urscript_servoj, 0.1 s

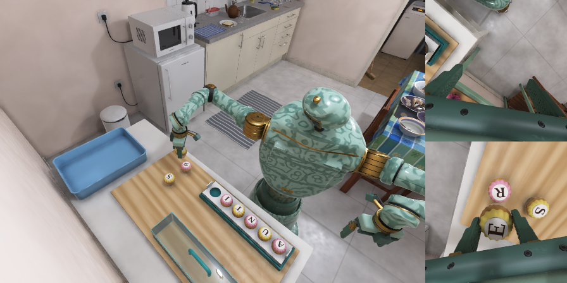R joints 102 119 -82 122 134 -118 115, 259 -543 945, 1 -1 -100, 95 31 1, 52. L joints 138 60 -105 130 150 -112 116, 381 243 1023, 0 0 -100, -21 98 0, 110. Torso joints 236. Base. Camera 860 -144 1770, -64 -25 -72, -41 91 5
servoj([1.7842, 2.0816, -1.4329, 2.1306, 2.3322, -2.0599, 2.0005]) # right
rq_move(134) # right
servoj([2.4084, 1.0516, -1.8322, 2.2701, 2.6164, -1.9508, 2.0268]) # left
rq_move(0) # left
set_torso([0.236])
set_base([0.000, 0.000, 0.0000])

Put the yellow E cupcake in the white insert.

servoj([1.8311, 2.0462, -1.4578, 2.1895, 2.3619, -2.1018, 1.8220]) # right
rq_move(136) # right
servoj([2.4093, 1.0524, -1.8318, 2.2706, 2.6175, -1.9512, 2.0272]) # left
